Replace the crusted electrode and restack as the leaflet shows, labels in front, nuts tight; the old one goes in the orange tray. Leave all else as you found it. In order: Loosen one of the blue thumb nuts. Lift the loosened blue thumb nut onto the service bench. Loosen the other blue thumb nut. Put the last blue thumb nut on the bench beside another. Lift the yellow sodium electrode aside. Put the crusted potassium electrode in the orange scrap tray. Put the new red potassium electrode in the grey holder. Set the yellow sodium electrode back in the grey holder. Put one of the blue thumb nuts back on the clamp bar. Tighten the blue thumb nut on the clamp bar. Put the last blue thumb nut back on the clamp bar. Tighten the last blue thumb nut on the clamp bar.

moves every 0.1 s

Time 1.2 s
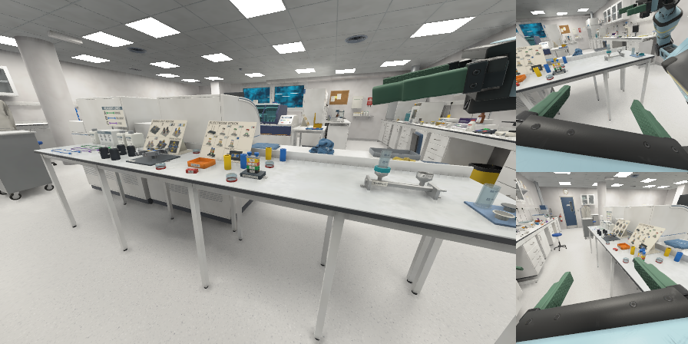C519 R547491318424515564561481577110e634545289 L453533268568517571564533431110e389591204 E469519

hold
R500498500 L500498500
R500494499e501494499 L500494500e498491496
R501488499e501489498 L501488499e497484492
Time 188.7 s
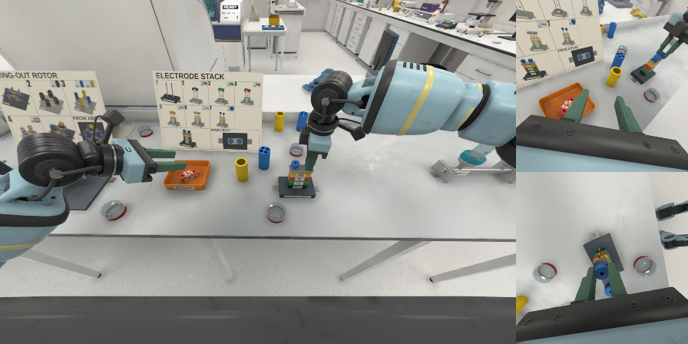C549 R540592340499600500476499403022e602531293 L449580334559557557570500428048e373585250 E500549

hold
R500499500500500500500
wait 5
R501498500
hold
hold
R501498500500500500510
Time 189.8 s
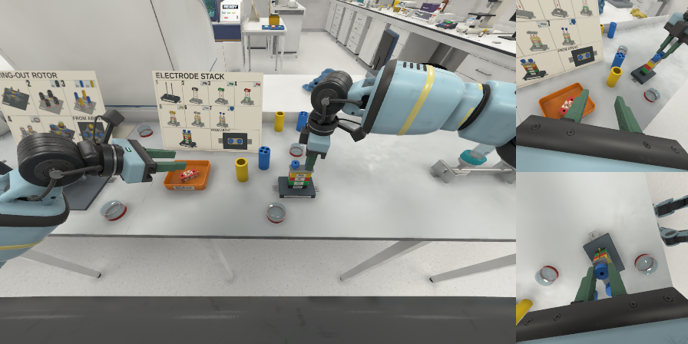C549 R541592340500600499473499404022e602531293 L449580334559557557570500428048e373585250 E500549

hold
hold
hold
R500501500499496500500
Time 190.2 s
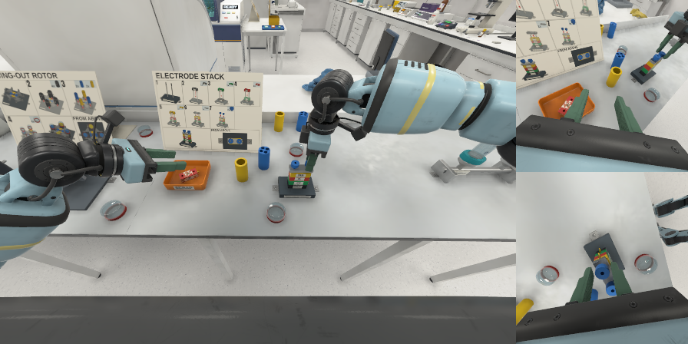C549 R541592340500600500473499404032e602531293 L449580334559557557570500428048e373585250 E500549

R500501500500490500500
R499501500500477500500
R500501500500461500500
R500500500500451500500
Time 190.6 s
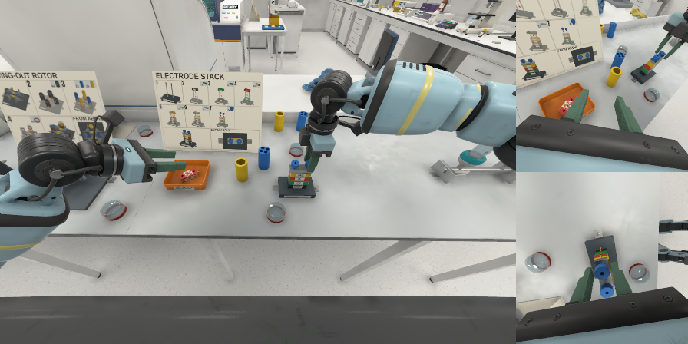C549 R541592340500600499508499400032e601532294 L449580334559557557570500428048e373585250 E500549

R500499500500449500500
R500500500500448500500
R500501500500447501500e499501501
R500500500500448501500
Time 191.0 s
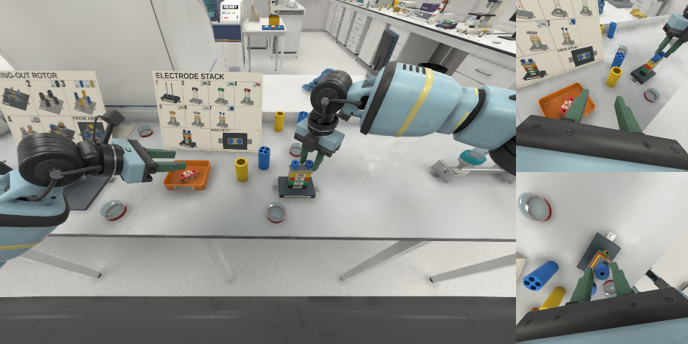C549 R541592340500600499576500435032e602533294 L449580334559557557570500428048e373585250 E500549

R500499500500448500500
R500500499500448500500
R500500500500448500500
R500500500500448501500
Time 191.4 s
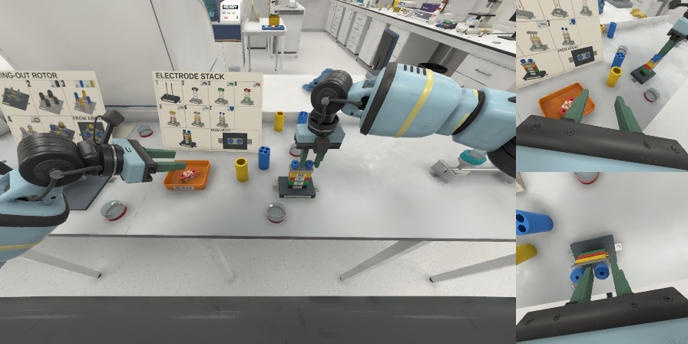C549 R541592340500600499600500508032e602534294 L449580334559557557570500428048e373585250 E500549

R499500500499448501500e500500500
R500500500500448500500
R500500500500447500500
R500500500500447501500
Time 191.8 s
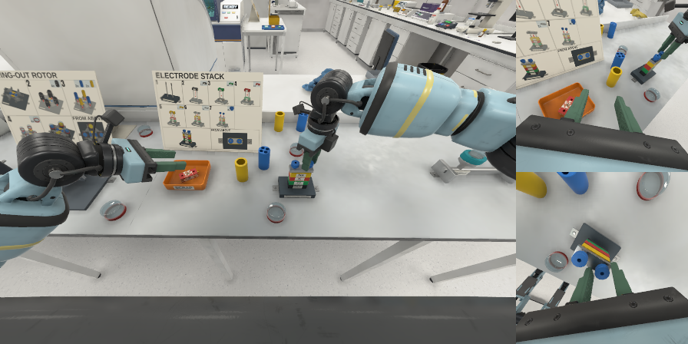C549 R541592340500600499564501577032e602535294 L449580334559557557570500428048e373585250 E500549

R500500500500448501500
R500500500500448500500
R500500500500448500500e498499501
R500500500500448500500
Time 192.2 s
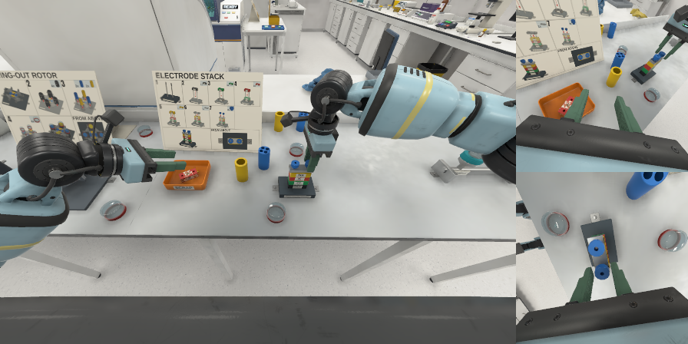C549 R541592340500600499491501600032e602536294 L449580334559557557570500428048e373585250 E500549

R500500500500448501500
R500500500499448500500
R500500500500447500500
R499500500500447501500
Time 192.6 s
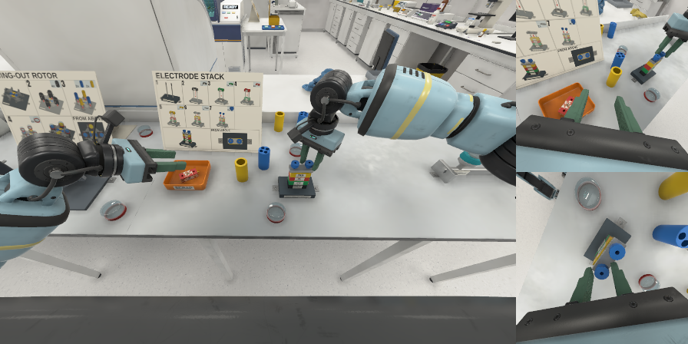C549 R541592340500600499423500564032e602537294 L449580334559557557570500428048e373585250 E500549

R500500500500448501500
R500500500500448500500e500499500
R500500500500448500500
R500500500500452500500
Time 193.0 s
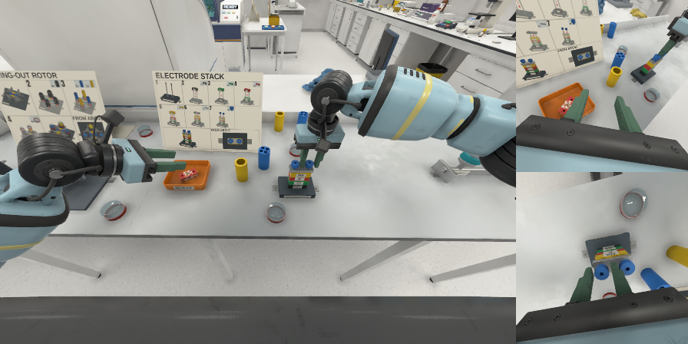C549 R540592340500600499400500490032e602538294 L449580334559557557570500428048e373585250 E500549

R500500500500460500500
R500500500500473500500
R500500500500488500500
hold
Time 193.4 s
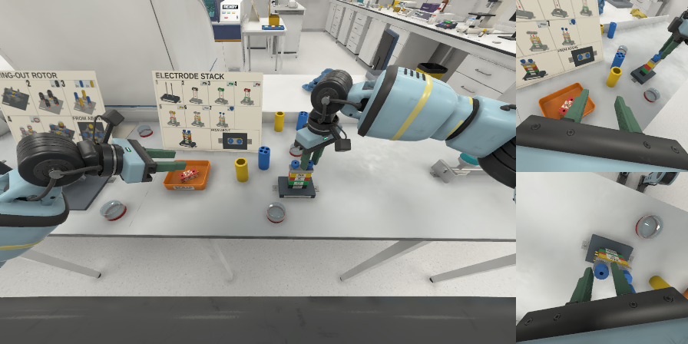C549 R541592340500600499413499451032e602538294 L449580334559557557570500428048e373585250 E500549

hold
R500500500500500500468
hold
hold
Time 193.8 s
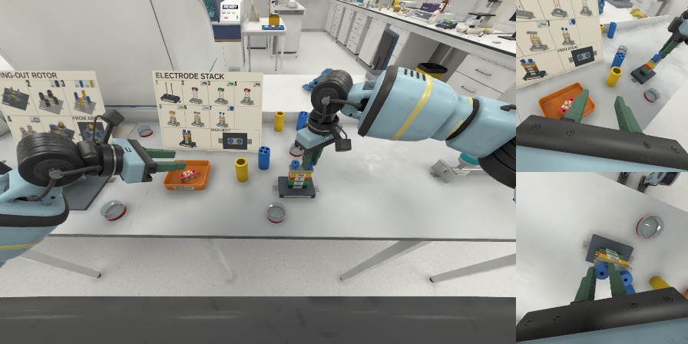C549 R541592340500600500413500451022e602538294 L449580334559557557570500428048e373585250 E500549

hold
R500500500500513500500
R500500500500535500500e498496501
R500500500500549500500
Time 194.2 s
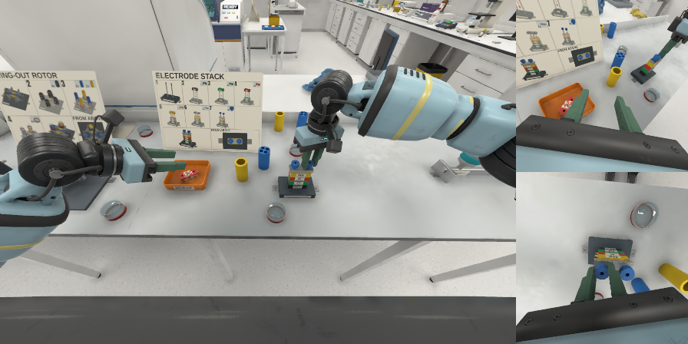C549 R541592340500600499402500483022e602538294 L449580334559557557570500428048e373585250 E500549

R500500500500554500500
R500500500500555499500
R500500500500555499500
R500500500500555499500e499496500
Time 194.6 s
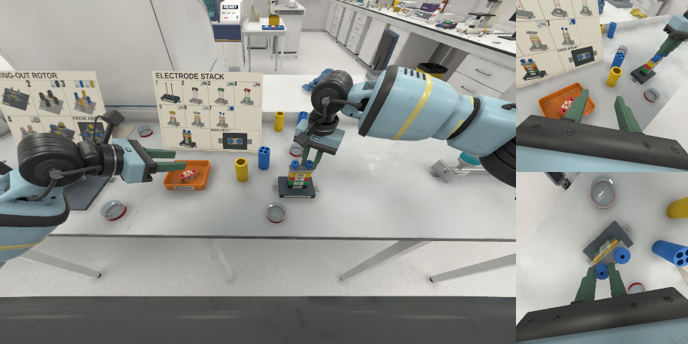C549 R541592340499600500420500560022e602538294 L449580334559557557570500428048e373585250 E500549

R500500500500555499500
R500500500500555499500
R500500500499555499500
R500500500499555499500e498496501
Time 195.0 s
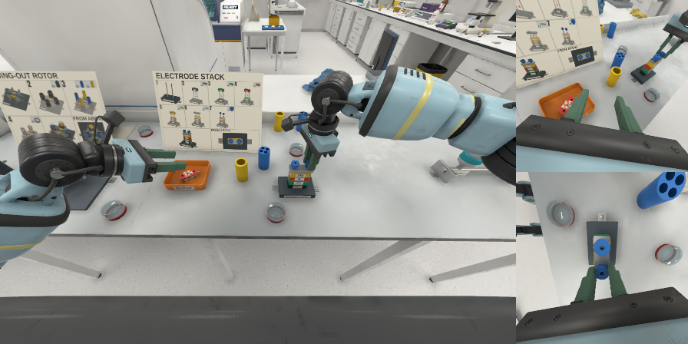C549 R541592340499600500491500600022e602537294 L449581334559557557570500428048e373585250 E500549

R500500500499555499500
R500500500499554499500
R500500500499555499500
R500500500500555499500
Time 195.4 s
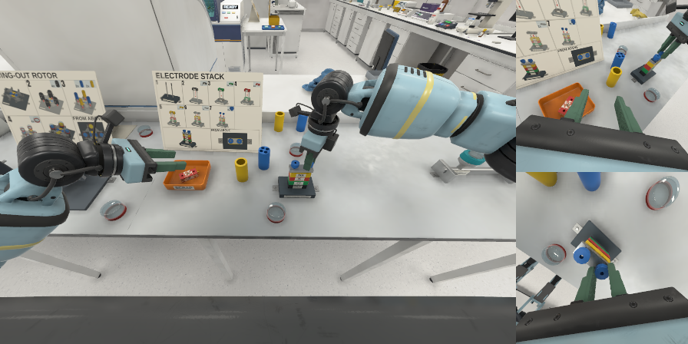C549 R541592340499600500567501574022e602536294 L449580334559557557570500428048e373585250 E500549

R500500500500555499500e499495500
R500500500500555499500
R500500500500555499500
R500499500499555499500
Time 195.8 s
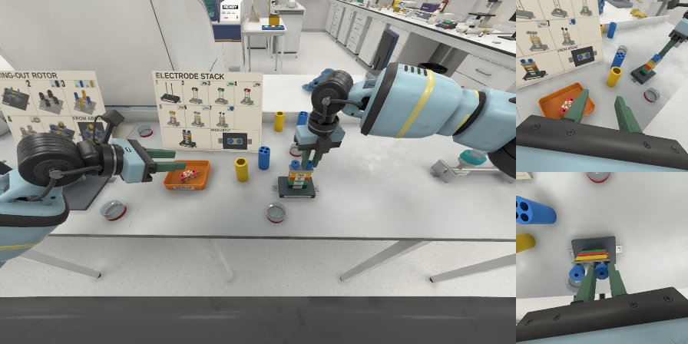C549 R541592340499600500600501501022e602534293 L449580334559557557570500428048e373585250 E500549

R500499500499555499500e497495501
R500499500500555499500
R500499500500555499500
R500499500500555499500
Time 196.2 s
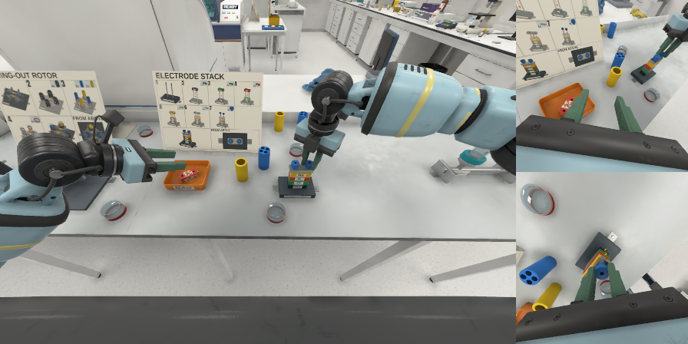C549 R541592340499600500568500427022e602533293 L449580334559557557570500428048e373585250 E500549

R500499500500555499500
R500499500500555499500e497494501
R500499500499554499500
R500499500499546499500
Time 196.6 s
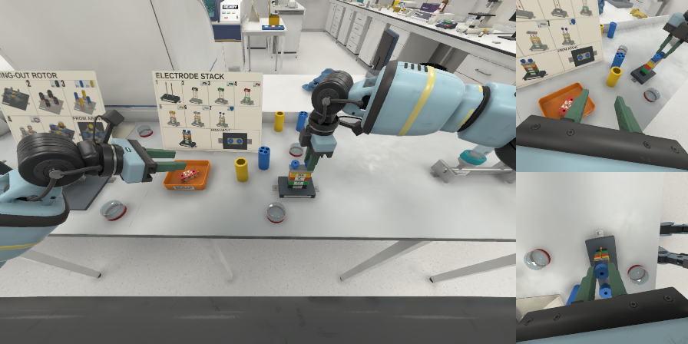C549 R540592340499600500494500400022e602532293 L449580334559557557570500428048e373585250 E500549

R500499500499531499500
R500499500499516499500
hold
hold
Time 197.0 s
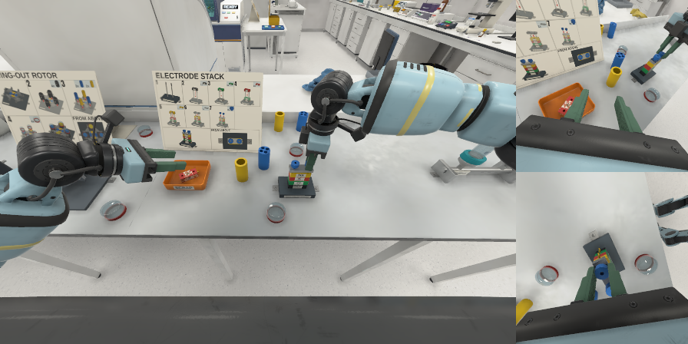C549 R540592340500600500473500404022e602531293 L449580334559557557570500428048e373585250 E500549

hold
R500499500499500500510
hold
hold
hold
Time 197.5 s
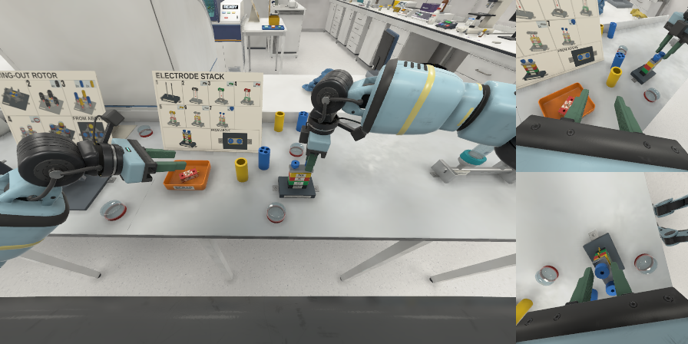C549 R540592340499600499473499404032e602531293 L449580334559557557570500428048e373585250 E500549

R501501500500497499500
R501501500500490500500
R500501499500477500500
R500501500500461500500
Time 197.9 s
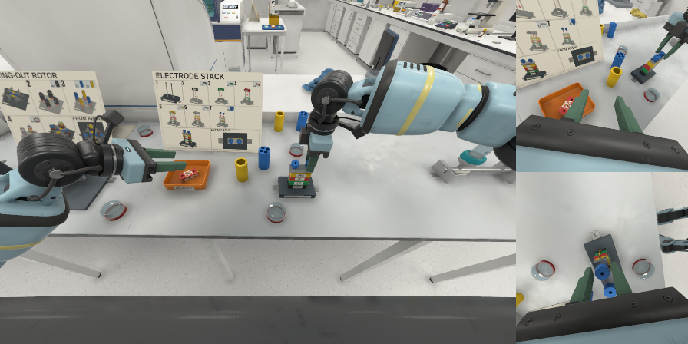C549 R541592340500600499490499400032e602532293 L449580334559557557570500428048e373585250 E500549

R500500500500451500500e500500500
R500500500500449501500
R499500500500448501500
R500500500500448500500
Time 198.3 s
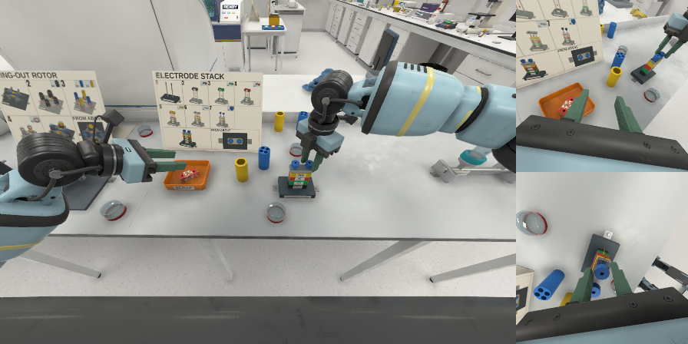C549 R541592340500600499561500421032e602533293 L449580334559557557570500428048e373585250 E500549

R500500500500447500500
R500500500500447500500
R500500500500448500500e500500500
R500500500499448501500
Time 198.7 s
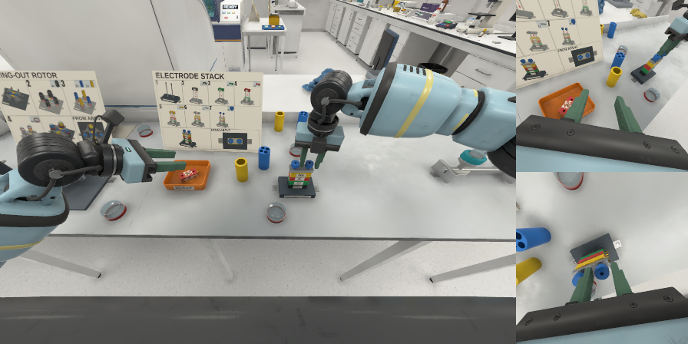C549 R541592340500600499599500488032e602534294 L449580334559557557570500428048e373585250 E500549

R500500500499448501500
R500500500500448500500
R500500500500448500500
R500500500500447501500e500500500
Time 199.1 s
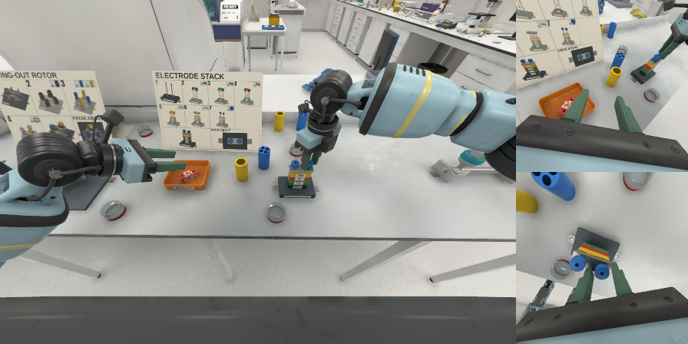C549 R541592340500600499579500562032e602535294 L449580334559557557570500428048e373585250 E500549

R500500500500447501500
R500500500500448501500
R500501500500448500500
R500500500500448500500
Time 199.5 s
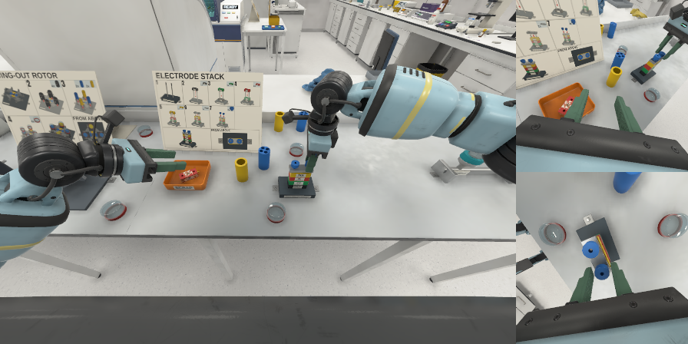C549 R541592340500600499511501599032e602536294 L449580334559557557570500428048e373585250 E500549

R500500500500447500500
R500500500500447501500e500500500
R500500500499448501500
R500500500500448500500
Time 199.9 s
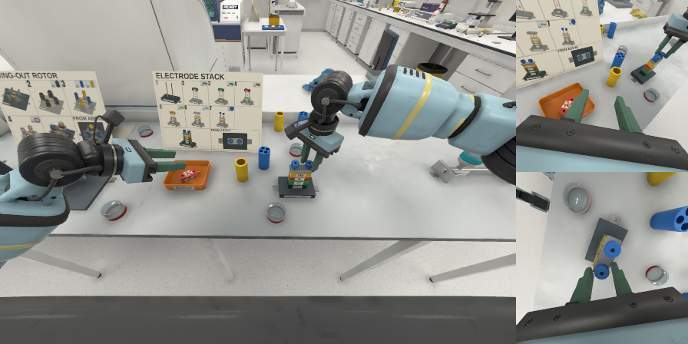C549 R541592340500600499437500578032e602537294 L449580334559557557570500428048e373585250 E500549

R500501500500452500500
R500499500500460500500
R500499500500473500500
R500500500500488500500
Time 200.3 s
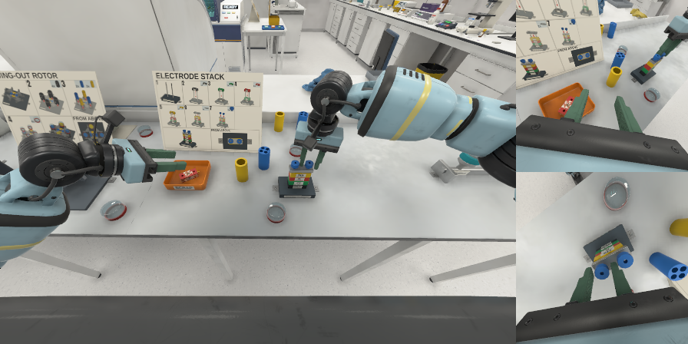C549 R541592340500600499404500530032e602538294 L449581334559557557570500428048e373585250 E500549

hold
R500500500
R500500500500500500468
hold
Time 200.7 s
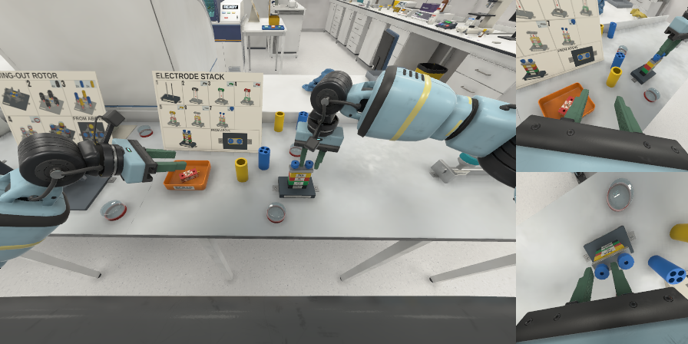C549 R541592340500600499404500527027e602538294 L449581334559557557570500428048e373585250 E500549

hold
hold
R500500500500512500500
R500500500500533500500e500496500
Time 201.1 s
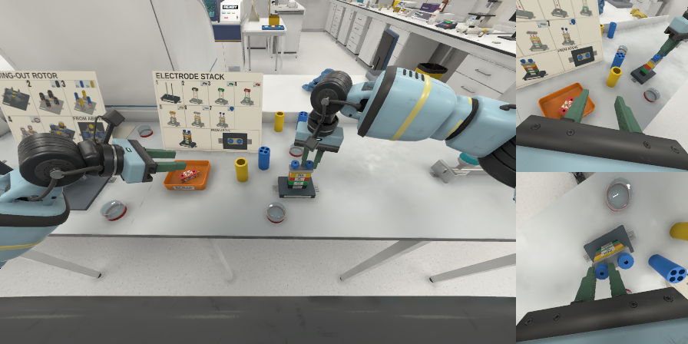C549 R541592340500600499406500533022e602538294 L449581334559557557570500428048e373585250 E500549

R500500500500548500500
R500500500500552500500
R500500500500553499500
R500500500500553499500
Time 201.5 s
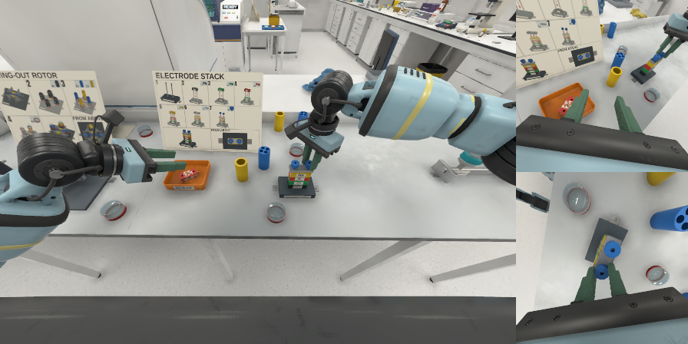C549 R541592340499600499454500589022e602537294 L449580334559557557570500428048e373585250 E500549

R500500500500552499500e499496500
R500500500500552499500
R500500500500553499500
R500500500500553499500
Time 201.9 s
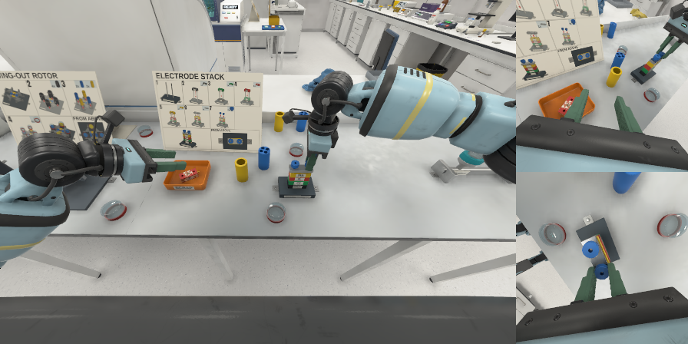C549 R541592340499600500531501595022e602536294 L449581334559557557570500428048e373585250 E500549

R500500500500553499500e498496501
R500500500499553499500
R500500500499552499500
R500500500500552499500
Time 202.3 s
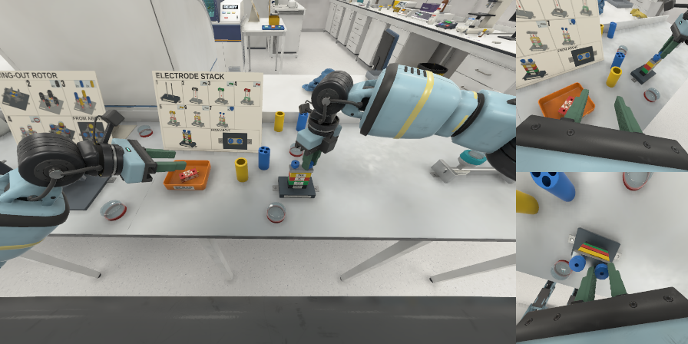C549 R541592340499600500590501545022e602535294 L449580334559557557570500428048e373585250 E500549

R500500500500553499500e499496500
R500500500500553499500
R500500500499552499500
R500500500499552499500
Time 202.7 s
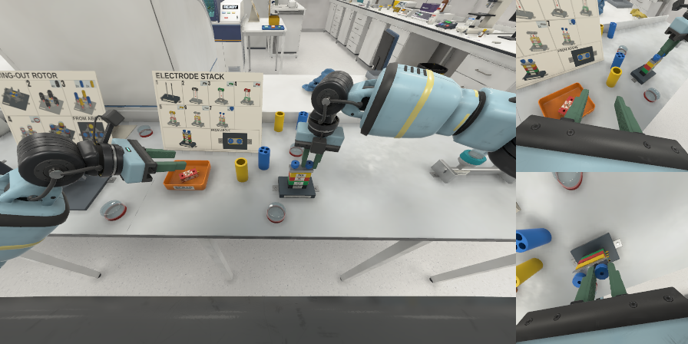C549 R541592340499600499595501468022e602534294 L449580334559557557570500428048e373585250 E500549

R500500500500553499500e497494501
R500500500500553499500
R500500500500545499500
R500500500499531499500
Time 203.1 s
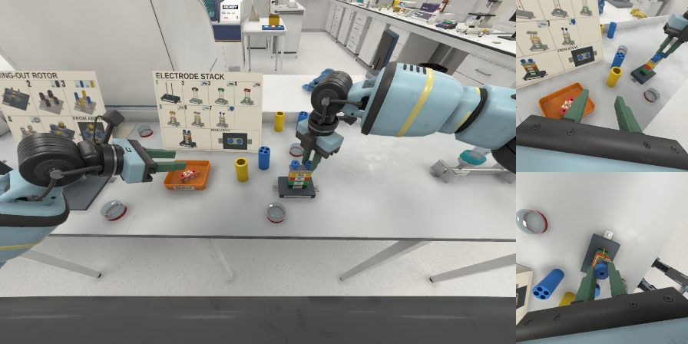C549 R541592340500600500549500413022e602533293 L449580334559557557570500428048e373585250 E500549

R500500500499518500500
R500500500500509500500
hold
hold
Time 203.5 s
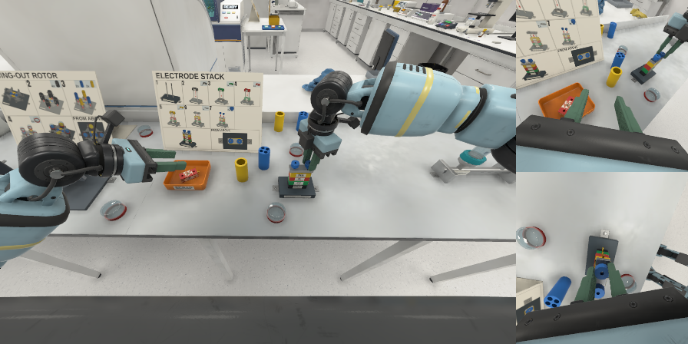C549 R541592340500600499535500406022e602533293 L449580334559557557570500428048e373585250 E500549

hold
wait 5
R501501500500503500500
R501501500500514500500
R501501500500525500500
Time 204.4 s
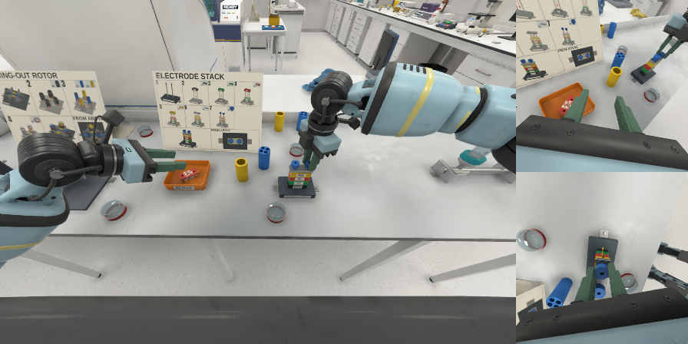C549 R541592340499600500528500404022e602533293 L449580334559557557570500428048e373585250 E500549

R501501500500525499500
R500501500499520499500
R500501500499512500500
hold
